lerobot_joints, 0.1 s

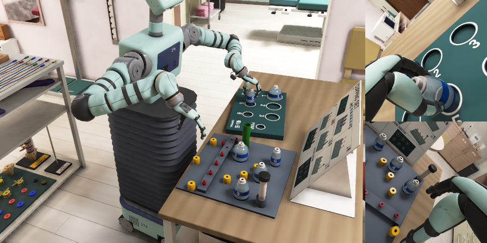R joints 14 86 11 127 100 -92 68, 428 -366 232, 0 0 -100, 100 0 0, 81, tips 13 -10 103, 18 89 104, 3 90 105. L joints 37 67 -43 136 70 -117 130, 416 261 80, 1 -1 -100, -91 -42 0, 39, tips 13 -12 105, 20 -63 106, 5 -63 105. Torso joints 240. Base. Camera 955 -1255 925, -45 72 -53, 86 51 -3
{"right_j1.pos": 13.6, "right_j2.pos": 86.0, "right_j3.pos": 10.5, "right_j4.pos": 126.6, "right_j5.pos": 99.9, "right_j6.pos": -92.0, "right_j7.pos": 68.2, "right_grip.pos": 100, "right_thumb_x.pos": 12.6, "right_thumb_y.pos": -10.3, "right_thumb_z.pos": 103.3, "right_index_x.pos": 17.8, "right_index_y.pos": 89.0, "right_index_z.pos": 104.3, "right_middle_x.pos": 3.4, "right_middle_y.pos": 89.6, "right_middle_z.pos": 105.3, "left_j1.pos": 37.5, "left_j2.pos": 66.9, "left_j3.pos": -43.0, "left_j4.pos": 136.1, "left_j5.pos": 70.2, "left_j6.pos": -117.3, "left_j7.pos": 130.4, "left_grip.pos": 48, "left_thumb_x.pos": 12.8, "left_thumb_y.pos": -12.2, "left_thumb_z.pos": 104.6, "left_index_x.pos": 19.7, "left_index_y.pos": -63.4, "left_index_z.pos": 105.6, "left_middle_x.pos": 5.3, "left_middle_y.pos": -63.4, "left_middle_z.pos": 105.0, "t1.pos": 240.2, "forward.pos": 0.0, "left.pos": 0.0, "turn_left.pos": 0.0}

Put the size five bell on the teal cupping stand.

{"right_j1.pos": 13.6, "right_j2.pos": 86.0, "right_j3.pos": 10.6, "right_j4.pos": 126.6, "right_j5.pos": 99.9, "right_j6.pos": -92.0, "right_j7.pos": 68.2, "right_grip.pos": 100, "right_thumb_x.pos": 12.6, "right_thumb_y.pos": -10.3, "right_thumb_z.pos": 103.3, "right_index_x.pos": 17.8, "right_index_y.pos": 89.0, "right_index_z.pos": 104.3, "right_middle_x.pos": 3.4, "right_middle_y.pos": 89.6, "right_middle_z.pos": 105.3, "left_j1.pos": 36.7, "left_j2.pos": 67.0, "left_j3.pos": -42.9, "left_j4.pos": 135.9, "left_j5.pos": 69.0, "left_j6.pos": -116.0, "left_j7.pos": 129.8, "left_grip.pos": 30, "left_thumb_x.pos": 13.8, "left_thumb_y.pos": -27.2, "left_thumb_z.pos": 102.5, "left_index_x.pos": 18.8, "left_index_y.pos": -56.1, "left_index_z.pos": 104.5, "left_middle_x.pos": 5.2, "left_middle_y.pos": -56.0, "left_middle_z.pos": 103.2, "t1.pos": 240.2, "forward.pos": 0.0, "left.pos": 0.0, "turn_left.pos": 0.0}
